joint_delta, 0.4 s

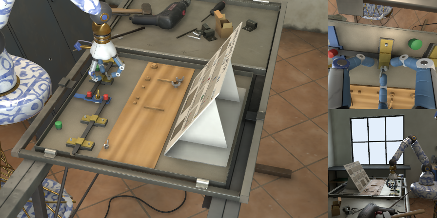R joints 4 22 33 122 -19 41 -25, 403 156 931, 0 -1 -100, 40 91 0, 41, tips 0 -28 132, 24 14 133, -24 17 133. Torso joints 542. Base. Camera 1014 -1362 2024, -20 77 -61, 97 26 1

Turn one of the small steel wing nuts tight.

R490540487437487528493499t500500500i499499500m500497500 B500500500
